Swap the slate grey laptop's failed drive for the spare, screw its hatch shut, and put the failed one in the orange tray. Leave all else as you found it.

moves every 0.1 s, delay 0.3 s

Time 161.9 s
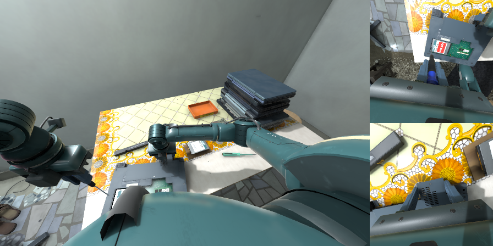C545 R472636327499598518599499511063e548579318 L428587281500600500599500510016e368546238 E480545

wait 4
R501497500
R500493498500498500500
R494488493501492502500e499493504
R486488486503485503503
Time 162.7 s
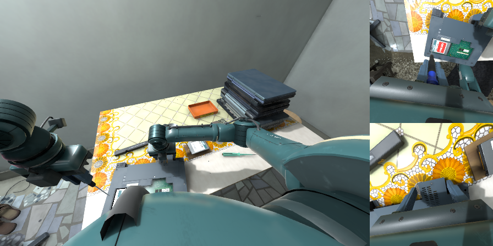C545 R472637327498598518599500511075e548580318 L428587281500600500599500510016e368546239 E480545

R477492478505476505500
R470497470506469507505 L500500500
R467499466506465508500
R466499465506464509500
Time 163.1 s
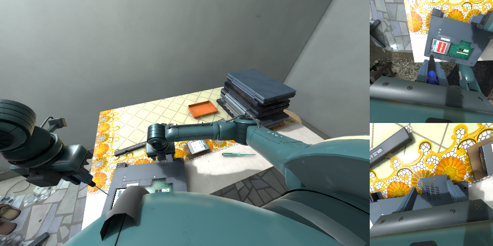C545 R469633324494598519598502522075e548578319 L428587281500600500599500510016e368546239 E480545

R466499464506463509500e488498500 L500501500
R466500463506463508500e486496501 L500503500
R467500463507464508500e484496500 L500508500
R467500462506464509500 L500512500
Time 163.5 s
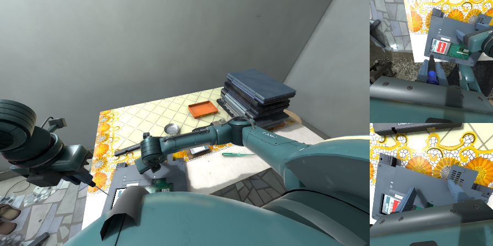C545 R455632308471594519571508570080e542578319 L428587281500600500599500510016e368546239 E480545

R468500463506464508500 L499514500
R470501466506467508500 L499514500
R477503472505474506500 L499512500
R485506480503481504500 L500508500
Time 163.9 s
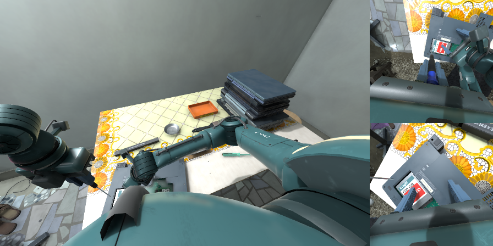C545 R441632292452588507526506596080e535577318 L428591281500600500599500510016e368548238 E480545

R492506489501490503500
R497506496500496501500
hold
hold
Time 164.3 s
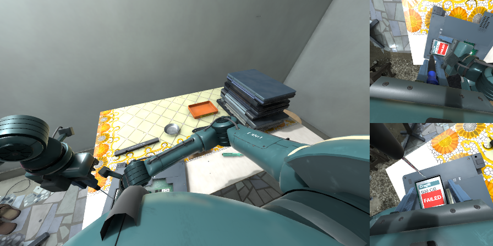C545 R433633282446584496493500600080e530577317 L428596281500600500599500510016e368550237 E480545

hold
hold
hold
R501502500 L500502500500499500500
R502503500 L500505499
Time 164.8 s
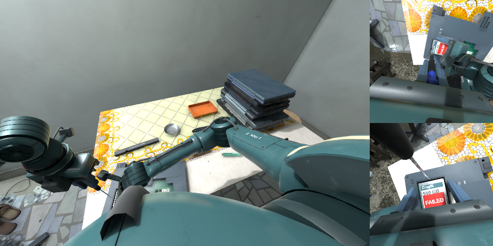C545 R432635281445583494489500599080e530577317 L428596281500600500599500510016e368550237 E480545

R504504500501501500500 L500506498
R505505499 L500506498
L500506499
L500506500
L499505500
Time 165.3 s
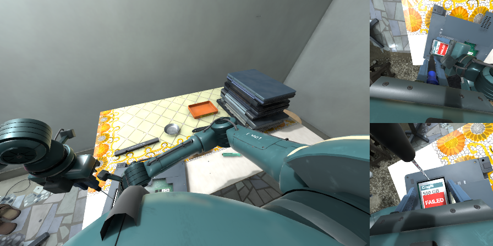C545 R433635281444583494489500599080e530577317 L428597281500600500599500511016e368551237 E480545

L500504500
R503505500 L500505500
hold
hold
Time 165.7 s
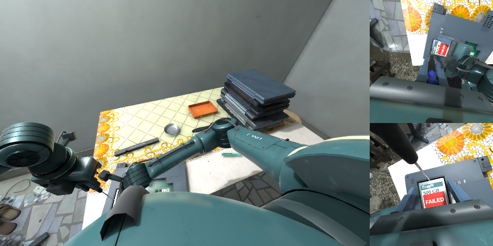C545 R433635281443582494490500600080e531578317 L428599281500600500599500511016e368551236 E480545

L499502500
L499498500
L499495500
L499493500
L500495500
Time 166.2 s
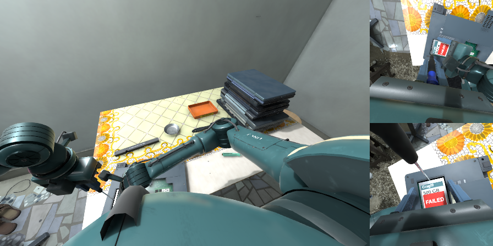C545 R433635281443582494490500600080e531578317 L428599281500600500599500511016e368551236 E480545

hold
hold
hold
hold
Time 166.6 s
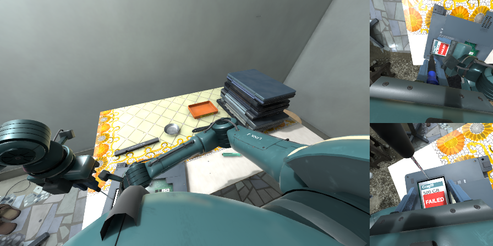C545 R433635281444582494490500600080e531578317 L428597281500600500599500511016e368551236 E480545

L500501500
L500503500
L500504500
L500504500
L500504500
L499505500
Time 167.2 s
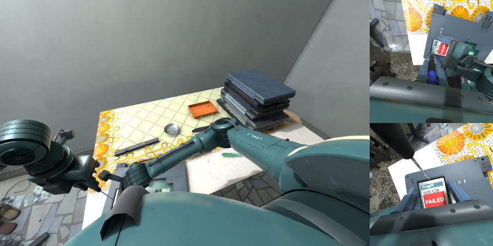C545 R433635281444582494490500600080e531578317 L428598281500600500599500511016e368551236 E480545

L499504500
L500503500
L500502500500500501500
hold
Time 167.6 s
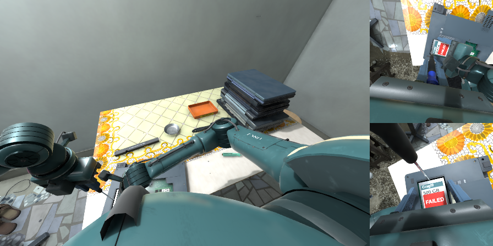C545 R433635281444582494490500600080e531578317 L428600281500600500599500511016e368552236 E480545

hold
L498503500500500500500
L497503500500500498500
L493503499501500495500
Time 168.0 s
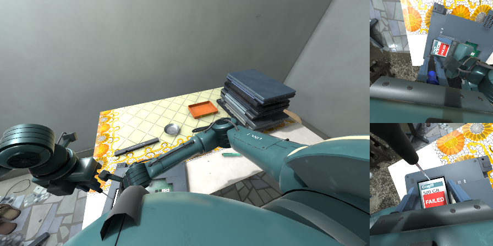C545 R433635281443582494490500600080e531578317 L428600281500600500599500511016e368552236 E480545

L490503499501500493500
L488503499501500491500
L487503499501500491500
L488503499501500491500
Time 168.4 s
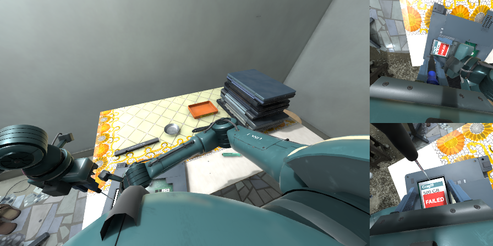C545 R433635281443582494490500600080e531578317 L426600280505600501599495511016e367551233 E480545

L488503499501500491500
L489503499501500491500
L489503499501500491500
L491503499501500491500
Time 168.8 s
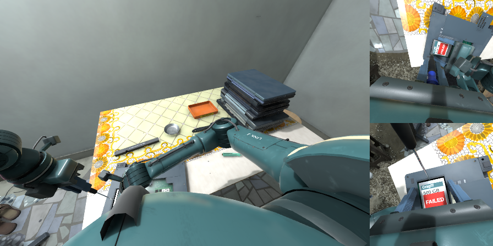C545 R433635281444582494490500599080e531578317 L421601280519598502598481511016e364550221 E480545

L492502499501500492500
hold
L500502500
hold
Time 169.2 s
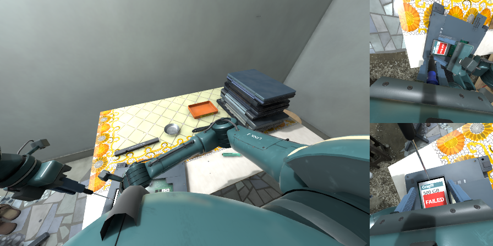C545 R433635281444582494490500599080e531578317 L416601280532595504594468510016e364547211 E480545

hold
L502502500
L503502500
L504501501
L505499501
L505497501
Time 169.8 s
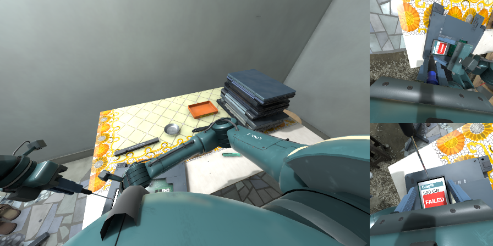C545 R433635281444582494490500599080e531578317 L416602279533594504594467510016e364547210 E480545

L504495500
L504493500
R503504500 L504493500
R503502500 L504493501
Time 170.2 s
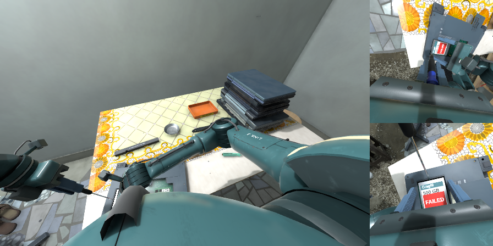C545 R433635281444582494490500599080e531578317 L416601280531595503594468510016e364547211 E480545

R502500500 L504493501
R501498501 L504493501
R501497501 L504494501
hold
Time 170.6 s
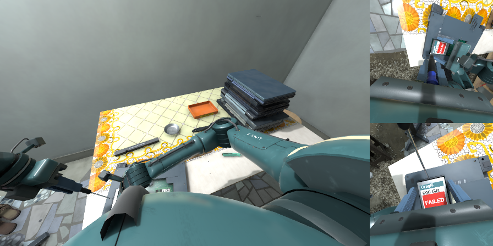C545 R433635281444583494490500599080e531578317 L417599279532595503594468510016e364547211 E480545

R500499500
Re499497502
hold
hold
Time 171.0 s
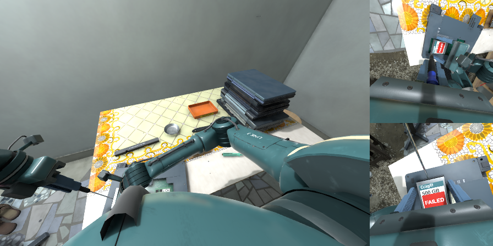C545 R434634281445583495490500599080e531577317 L417597279532595503594468510016e364547212 E480545

hold
R501500500500499501500
R502501500499499501494
R503501500
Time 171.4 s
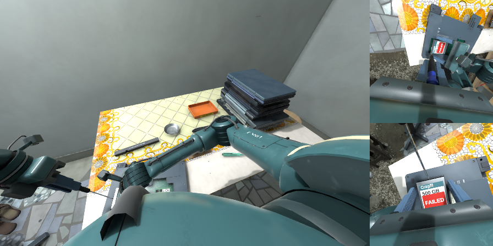C545 R434633281445583495490500599080e530576318 L417596279532595503594468510016e364547212 E480545

R502501500500500500495
R501500499
hold
hold
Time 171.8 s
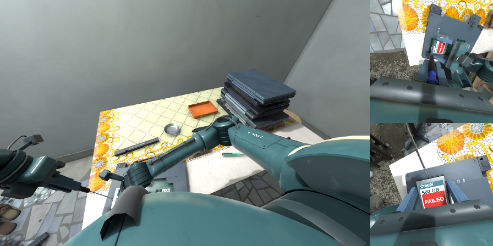C545 R434634281444583494489500599071e532576318 L417596280532595503594468510016e364547212 E480545

R500500499500500500494
hold
hold
hold
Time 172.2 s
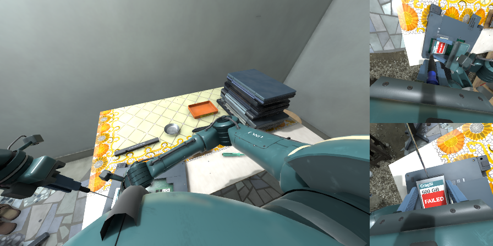C545 R435634281444583494489500599070e532576318 L417596279532595503594468510016e364547212 E480545

R500500500499500500494
hold
hold
L500497500
L496494500
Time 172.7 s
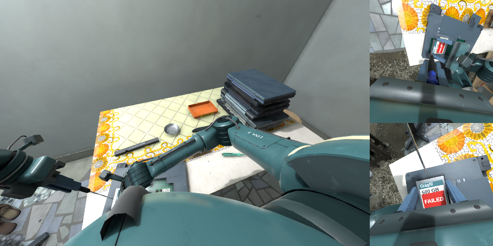C545 R435634281444583494489500599069e532576318 L417596279532595503594468510016e364547212 E480545

R500499500 L490489502500499499500
R500498500501500499500 L484484504500498502500
R500493500501500495500 L480474508499496506500
R500488500502500492500 L479466511498494509500
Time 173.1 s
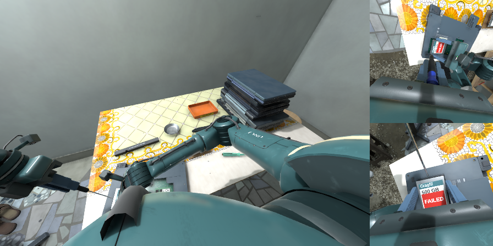C545 R434634281444583493489500599069e532576318 L415594280533594504594466511016e364546210 E480545

R500483500503500489500 L481458510497491513500
R500482500503500487500 L486454505496489515500e500486526
R500484499502500489500 L493454496496489515500
R500489499501500493500 L499459488497491513500
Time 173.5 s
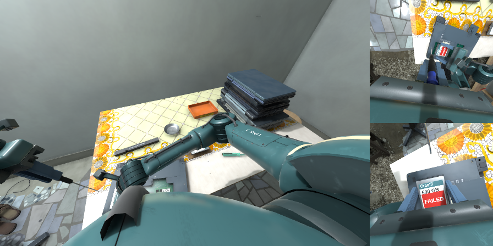C545 R435630281451587495489499599069e528574319 L408583283524597504595475517016e363544213 E480545

R501495500501500497500e495497500 L503471485498494510500e501485510
R500498500e497496501 L504482488498496506500e501485504
L502492493498498503500
hold
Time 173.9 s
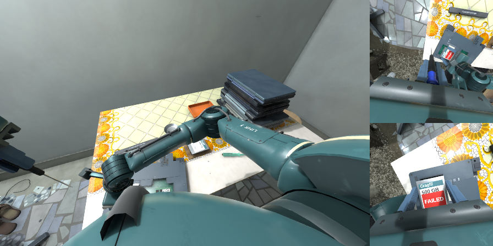C545 R435625281463593498489497599069e520567319 L406564280502600501594497533016e364536222 E480545

L500500499500500500500
hold
hold
B498498505
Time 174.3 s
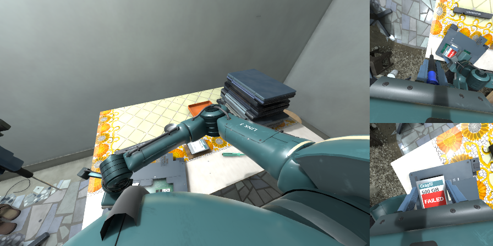C545 R435625281463593498489497599069e520566319 L406562278500600500594500534016e364534223 E480545

B495494515
B491489527
B488484538
B484479548
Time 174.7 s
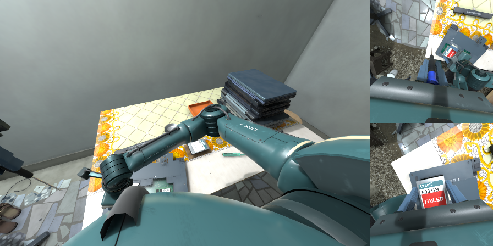C545 R435625281463593498489497599069e520566319 L406562278500600500594500534016e364534222 E480545

B481475557
B479473564
B478470570
B477467576
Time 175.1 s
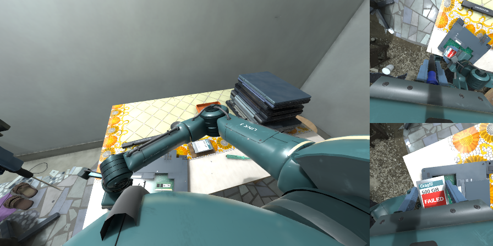C545 R435625281463593498489497599069e520566319 L406562278500600500594500534016e364534222 E480545

B475465581
B474464583
B474464584
B475465581
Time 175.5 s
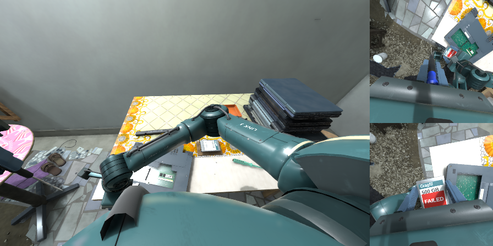C545 R435625281463593498489497599069e521566319 L406562278500600500594500534016e362534227 E480545

B476466579
B477467575
B478470570
B480473563
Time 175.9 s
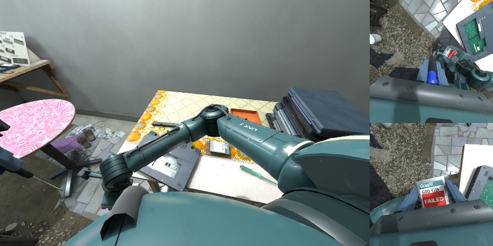C545 R435625281463593499489497599069e520566319 L406562278500600500594500534016e364534222 E480545

B482477555
B485481546
B488485536
B492490525
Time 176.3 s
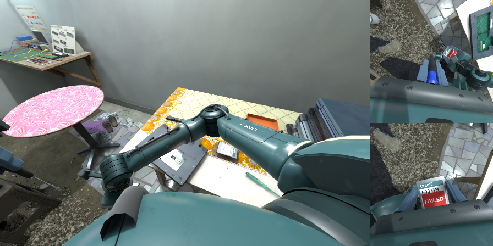C545 R435625281463593499489497599069e520566319 L406562278500600500594500534016e364534222 E480545

B496495513
hold
hold
hold
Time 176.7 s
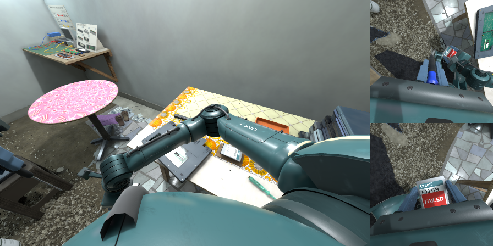C545 R434625281463593499489497599069e520566319 L406562278500600500594500534016e363534223 E480545

hold
R507499505500503500500
R515499513500506500500
R528498523500511500500
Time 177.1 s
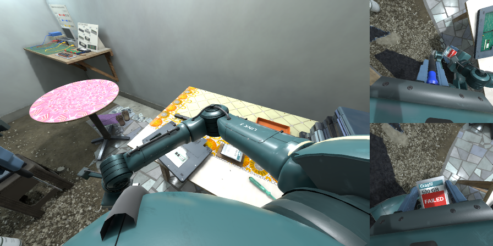C545 R435625281463593498489497599069e520566319 L406562278500600500594500534016e364534222 E480545

R538498532500515500500
R546498538500518500500
R549498539500519499500e551494510
R549498540500520499500e552491507
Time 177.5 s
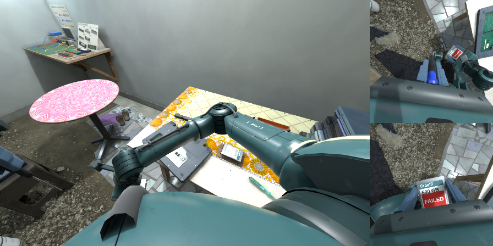C545 R445624290463593504503497600069e531566323 L406562278500600500594500534016e364534222 E480545

R549498540500520499500
R551498540501519499500
R552498538501518499500
R553498537500518500500
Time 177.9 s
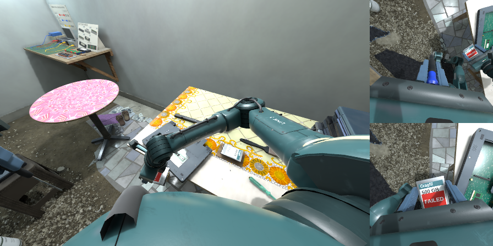C545 R463623304466593512528498596069e548564326 L406562278500600500594500534016e364534222 E480545

R554499536500517500500e553486487
R554499534500516500500e550484484
R555499534500516500500e547485480
R554499533500516500500e543486478
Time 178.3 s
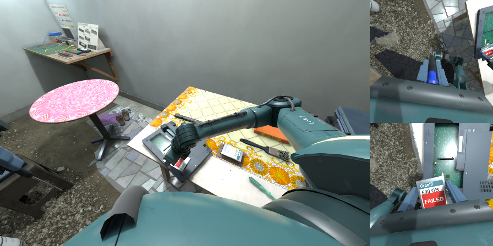C545 R487623322471593522554497584069e576559322 L406562278500600500594500534016e364534222 E480545

R555499534500516499500e538486477
R554499533500516499500e534485477
R556499532500516500500
R557499528501517500500
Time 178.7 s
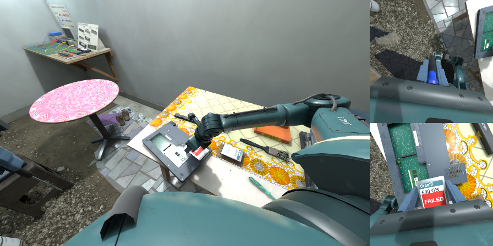C545 R507622334476593527570498571069e591554315 L406562278500600500594500534016e364534222 E480545

R560500524501518500500
R561500518500519499500
R563501514500519499500
R563501513500520500500
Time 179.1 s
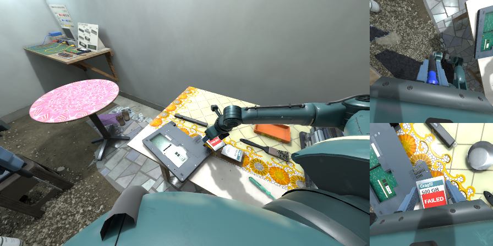C545 R533622348484593533587497550069e608548302 L406562278500600500594500534016e364534222 E480545

R563501512500520500500
R562500512500519500500
R562500513500519500500
R561501517500519500500
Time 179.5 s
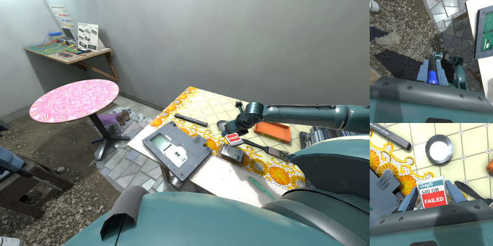C545 R556623353493593536596497526069e614544293 L406562278500600500594500534016e364534222 E480545

R560502521500519500500
R559502525500519500500
R557502526500519499500
R557502527500519499500
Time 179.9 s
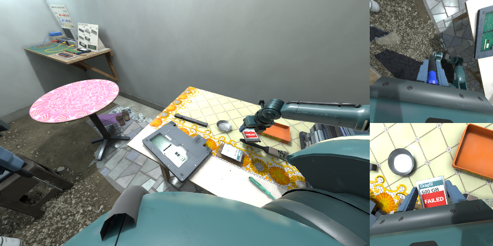C545 R581623360503593536600497499069e619540285 L406562278500600500594500534016e364534222 E480545

R556502527500518500500
R553503526500517500500
R549504524501516500500e489508521
R539508519501513500500
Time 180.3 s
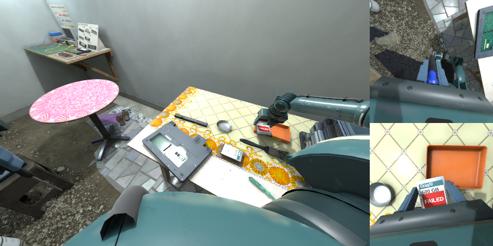C545 R606624371513593534596497472069e618541287 L406562278500600500594500534016e364534222 E480545

R527510514501509499500
R513513507500505499500
R504510503
R500505500
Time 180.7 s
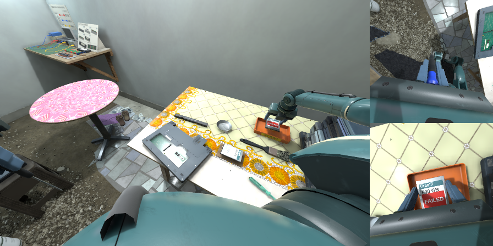C545 R625627381519593531588498453069e614544294 L406562278500600500594500534016e364534222 E480545

hold
hold
R500500500
hold
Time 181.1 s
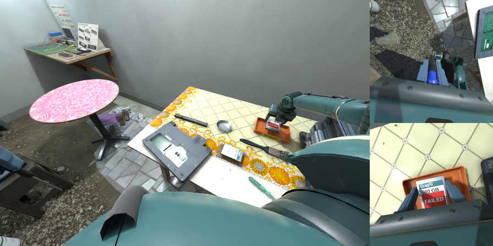C545 R627630382521593531587497450069e611547297 L406562278500600500594500534016e364534222 E480545

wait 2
R500502500
R501504500
R502504500
R502504500
R502504500
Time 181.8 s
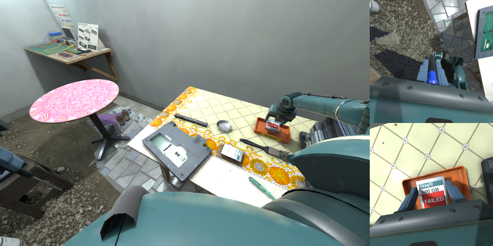C545 R627631382521593530587497450069e611547297 L406562278500600500594500534016e364534222 E480545

R502504500
R502504500
R502505499
R501505500
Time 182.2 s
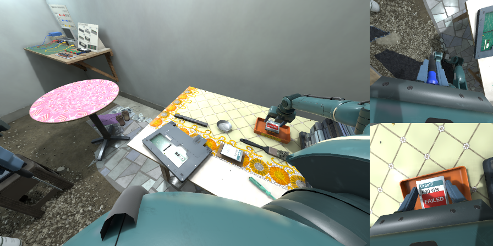C545 R628633382521593531587497450069e610548298 L406562278500600500594500534016e364534222 E480545

R500505500
R499505500
R500505500
R501505500
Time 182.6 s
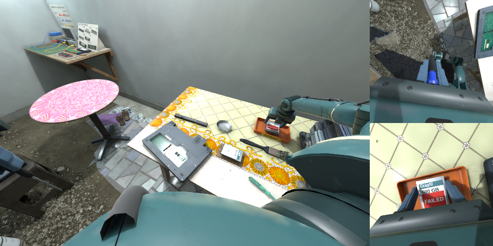C545 R628635382521593530587497450069e610549299 L406562278500600500594500534016e364534222 E480545

R501505500
R500505500
R499504500
R499504500
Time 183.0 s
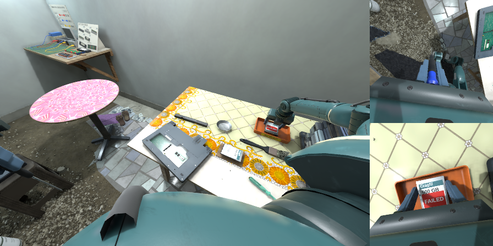C545 R628638382521593530587497450069e609550300 L406562278500600500594500534016e364534222 E480545

R500505500
R500506500
R500505499
R500500500
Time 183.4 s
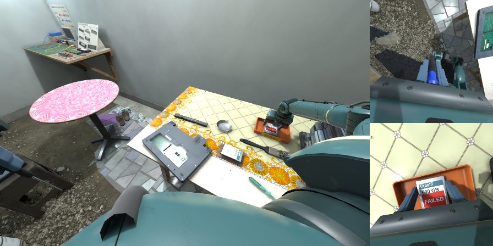C545 R628639382521593531587497450069e608551300 L406562278500600500594500534016e364534222 E480545

hold
hold
R500500499
hold
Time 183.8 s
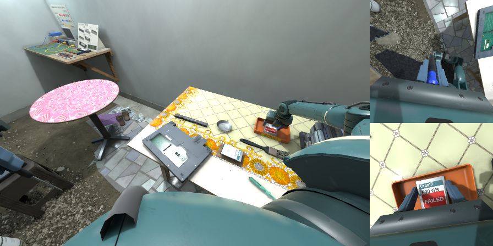C545 R628640382521593531587497450069e608552300 L406562278500600500594500534016e364534222 E480545

hold
R500500500499500500512
hold
R500500500
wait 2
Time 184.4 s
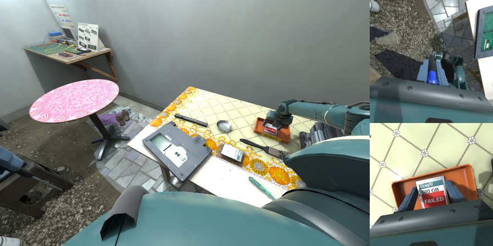C545 R628640382521593530587497450078e608552301 L406562278500600500594500534016e364534222 E480545

hold
R500494500
R500487499
R497478498500501501500
R492472496500503502500
R482471491499507503500
